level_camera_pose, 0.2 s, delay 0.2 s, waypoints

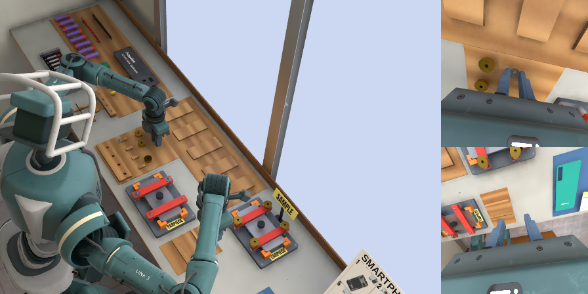R 52 1372 846, 1 100 0, 54 0 -84, 40. L -143 1544 1313, 0 100 0, 54 0 -84, 18. Base. Camera 1545, 4 77 64, 100 -5 0
R513843462501600500554500416040 L464886578500600500554500416018 B500500500

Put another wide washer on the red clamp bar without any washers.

R513843462500600500553500415040 L465880577501600500554500416014
